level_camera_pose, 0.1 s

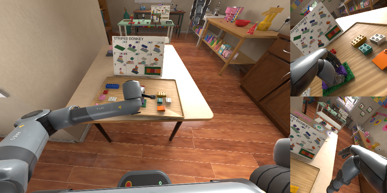R 214 72 525, 0 100 0, 26 0 97, 96, tips 17 -13 122, 29 106 123, 6 107 125, -18 107 121. L -24 460 400, 2 100 4, -9 4 -100, 26, tips 16 -25 123, 25 -68 124, 6 -68 124, -14 -43 56. Base. Camera 1225, 0 73 69, 100 0 0
R553518381500600500526500597096t500500500i500500500m500500500r500500500 L494615350502600504491504400026t500500500i500500500m500500500r500500500 B500500500

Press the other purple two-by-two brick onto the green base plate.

R554518382500600500526500597096 L494618350502600503491503400011t504475492i499513496m500512496
